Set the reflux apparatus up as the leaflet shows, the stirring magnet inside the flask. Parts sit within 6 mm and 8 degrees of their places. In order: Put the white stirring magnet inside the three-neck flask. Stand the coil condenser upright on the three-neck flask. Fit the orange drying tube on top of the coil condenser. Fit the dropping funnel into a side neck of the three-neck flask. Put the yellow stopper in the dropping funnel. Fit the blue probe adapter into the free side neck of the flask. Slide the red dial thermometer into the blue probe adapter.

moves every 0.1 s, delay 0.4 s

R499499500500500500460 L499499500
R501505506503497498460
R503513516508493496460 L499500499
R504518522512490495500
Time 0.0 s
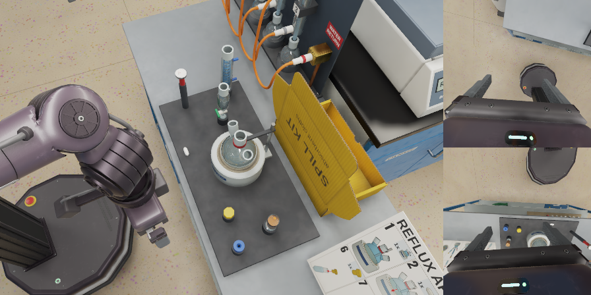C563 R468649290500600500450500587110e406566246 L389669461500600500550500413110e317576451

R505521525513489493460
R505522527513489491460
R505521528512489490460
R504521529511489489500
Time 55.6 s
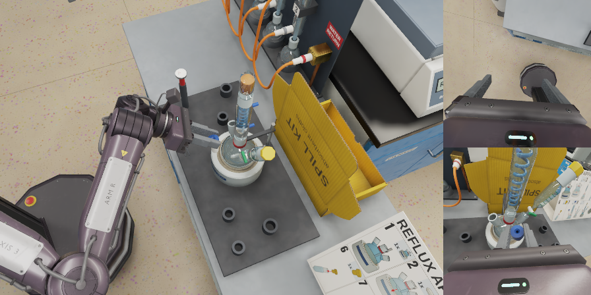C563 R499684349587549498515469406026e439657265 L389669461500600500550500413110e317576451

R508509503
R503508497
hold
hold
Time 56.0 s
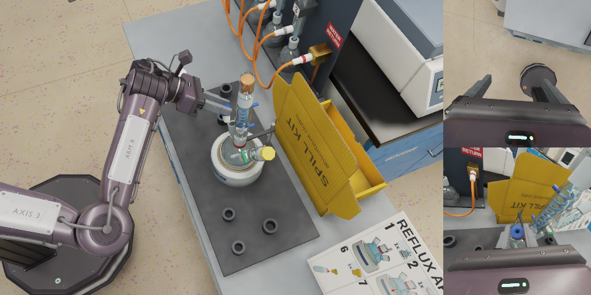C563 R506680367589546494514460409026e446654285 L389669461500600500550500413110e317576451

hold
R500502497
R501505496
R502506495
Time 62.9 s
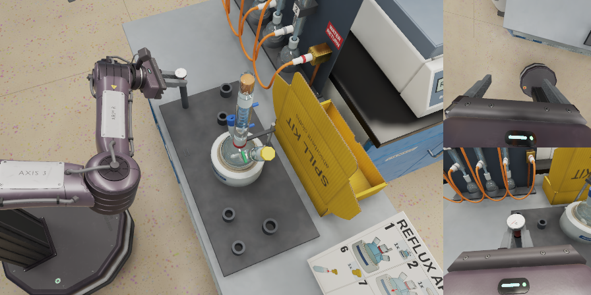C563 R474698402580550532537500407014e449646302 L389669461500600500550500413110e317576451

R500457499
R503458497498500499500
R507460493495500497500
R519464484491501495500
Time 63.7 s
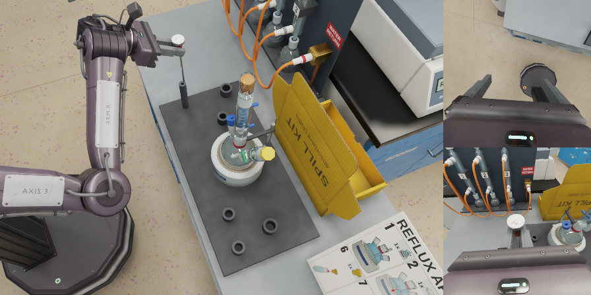C563 R477664400581550530538494408014e440662304 L388669461500600500550500413110e317576451

R538498469488500494500e518476475
R526505476492500496500e516477475
R514511483
R505508491499500500500
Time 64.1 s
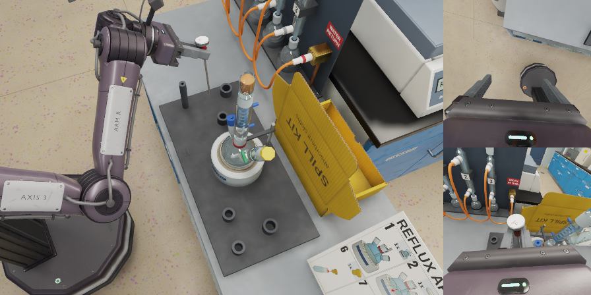C563 R494656387586548518536470412014e440662302 L389669461500600500550500413110e317576451

hold
hold
hold
hold
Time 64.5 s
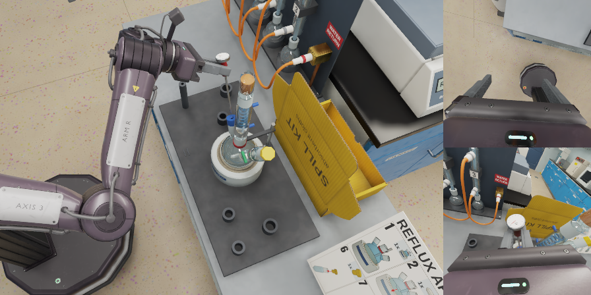C563 R504659378588545514534459415014e446654292 L389669461500600500550500413110e317576451

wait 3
R498500498
R499503497501500499500
R500505495
R501507494
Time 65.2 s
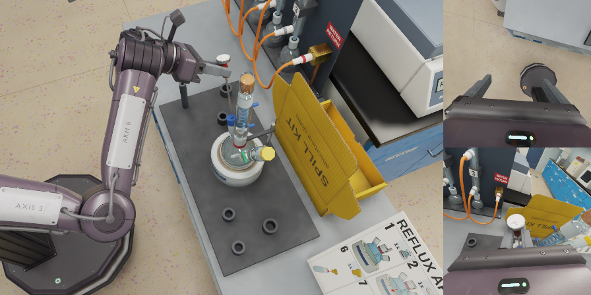C563 R504659378588546514534459415014e447654291 L389669461500600500550500413110e317576451

R501509494
R501512494
R502518492
R504525488
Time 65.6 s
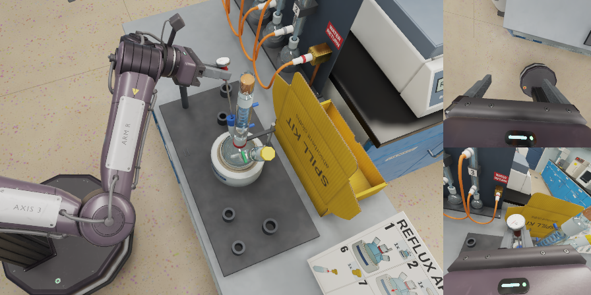C563 R504661377588545514534460415014e447652289 L389669461500600500550500413110e317576451

R505530486
R505530485
R504527487
R503523489
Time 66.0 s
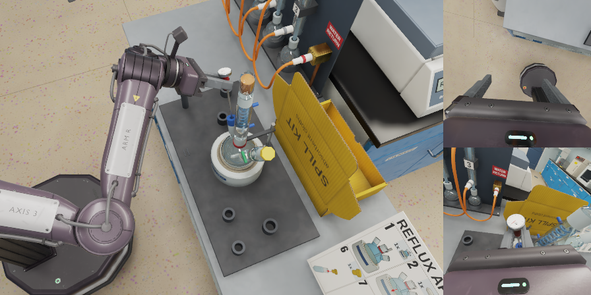C563 R506668374588545514534459415014e449648283 L389669461500600500550500413110e317576451

R502517492
R501511494
R501507495
R500505497
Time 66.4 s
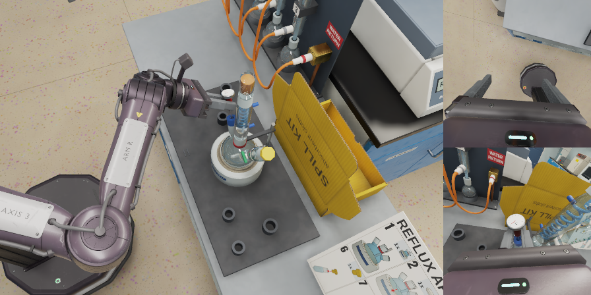C563 R508681368588545514534460415014e450639276 L389669461500600500550500413110e317576451

hold
R499500499
hold
hold
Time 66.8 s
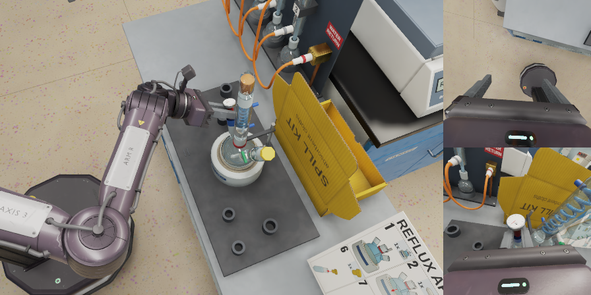C563 R509687366588545514534460415014e451637274 L389669461500600500550500413110e317576451

R499500499500500500524
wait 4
R500499499
hold
hold
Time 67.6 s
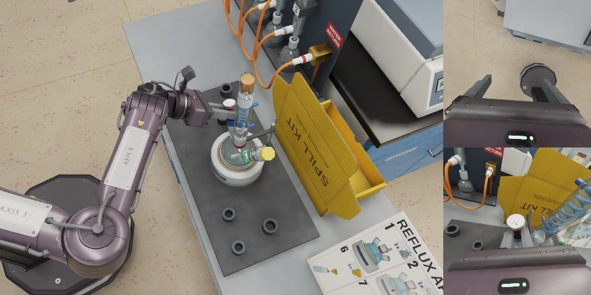C563 R509687366588545514534460415014e451636274 L389669461500600500550500413110e317576451

R494496498
R485492497
R475487494
R467483491
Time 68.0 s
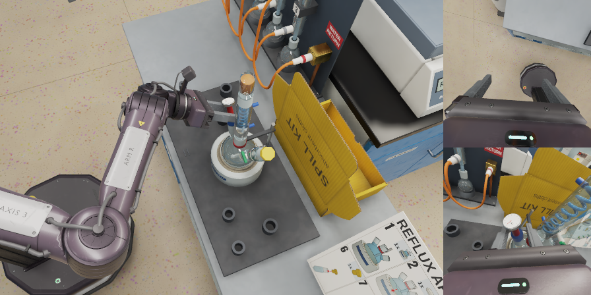C563 R509687366588545514534460415038e451636274 L389669461500600500550500413110e317576451

R464480488
R466480487
R472483488
R479487490
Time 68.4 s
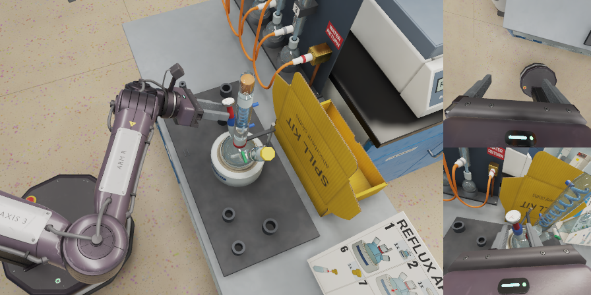C563 R501683365588545514534460415038e449639272 L389669461500600500550500413110e317576451

R487492494
R495496497
hold
R499499499
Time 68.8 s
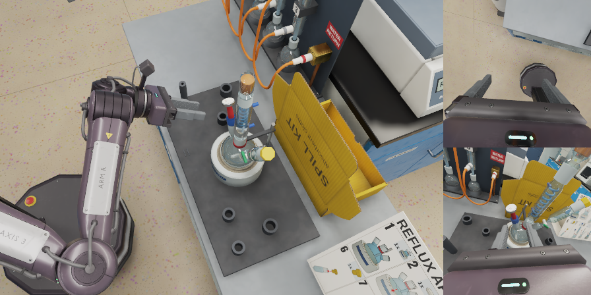C563 R487675360588545514534460415038e441655268 L388669461500600500550500413110e317576451

hold
hold
hold
hold
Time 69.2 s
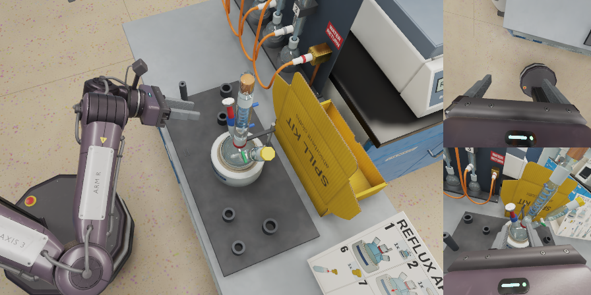C563 R485674359588545514534459415038e438660268 L389669461500600500550500413110e317576451

hold
hold
hold
hold
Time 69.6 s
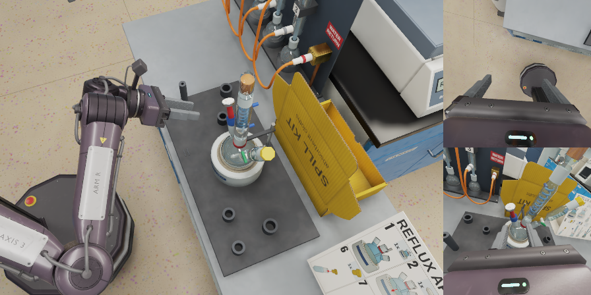C563 R485674359588545514534460415038e438660268 L389669461500600500550500413110e317576451

hold
hold
hold
hold
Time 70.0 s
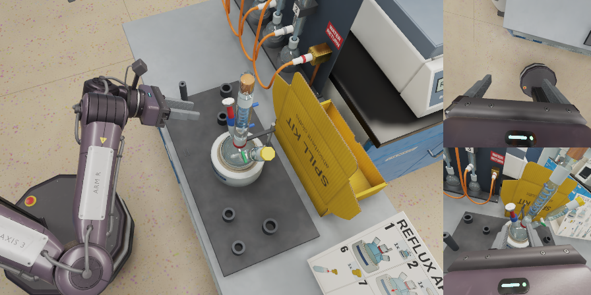C563 R485674359588545514534460415038e438660268 L389669461500600500550500413110e317576451

done
